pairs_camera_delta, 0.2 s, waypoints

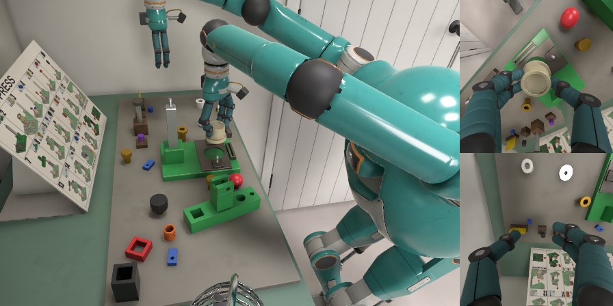R -211 -286 1004, -5 80 60, 33 58 -74, 51, tips 0 -35 146, 12 34 147, -12 34 147. L -36 -70 870, -3 79 61, -53 50 -68, 39, tips 0 29 145, 12 -27 146, -12 -27 147. Base. Camera 599, 5 -79 -61

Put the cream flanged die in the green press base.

R: position x=+0 y=+0 z=-1 grip=+1 thumb thumb_x=+0 thumb_y=+0 thumb_z=+0 index index_x=+0 index_y=+0 index_z=+0 middle middle_x=+0 middle_y=+0 middle_z=+0 | L: position x=-7 y=+23 z=+21 rotation rx=+0.0 ry=+0.1 rz=+0.7 grip=-15 thumb thumb_x=+0 thumb_y=-17 thumb_z=-5 index index_x=+0 index_y=+14 index_z=-4 middle middle_x=+0 middle_y=+14 middle_z=-4 | base forward=+0 left=+0 turn_left=+0.0
